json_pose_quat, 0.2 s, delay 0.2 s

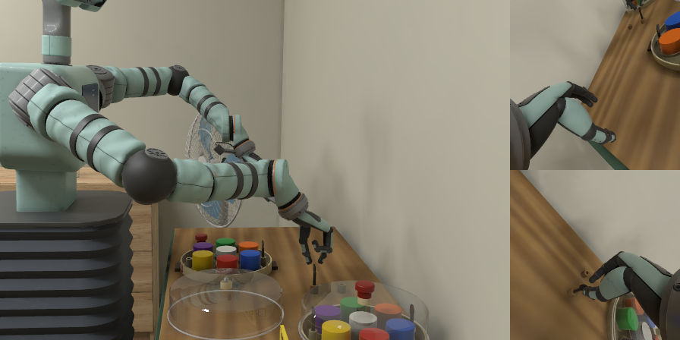R 582 -233 931, -1 0 -100, 100 4 -1, 4, tips 12 28 105, 13 52 106, 5 36 62. L 504 193 978, 0 0 -100, -87 49 0, 60, tips 13 -3 105, 17 -76 106, 3 -76 105. Base. Camera 348 -1365 1330, 9 98 -18, 100 -9 2
{"right": {"position": [0.582, -0.233, 0.931], "rotation": [0.004, -0.693, -0.721, 0.001], "gripper": 0.004, "thumb": [0.012, 0.028, 0.105], "index": [0.013, 0.052, 0.106], "middle": [0.005, 0.036, 0.062]}, "left": {"position": [0.504, 0.193, 0.978], "rotation": [0.001, 0.507, -0.862, 0.002], "gripper": 0.060, "thumb": [0.013, -0.003, 0.105], "index": [0.017, -0.076, 0.106], "middle": [0.003, -0.076, 0.105]}, "base": [0.000, 0.000, 0.000]}

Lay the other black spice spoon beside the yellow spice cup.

{"right": {"position": [0.583, -0.233, 0.915], "rotation": [-0.003, -0.690, -0.724, 0.001], "gripper": 0.000, "thumb": [0.013, 0.035, 0.105], "index": [0.014, 0.043, 0.105]}, "left": {"thumb": [0.013, -0.004, 0.105], "middle": [0.003, -0.075, 0.105]}}
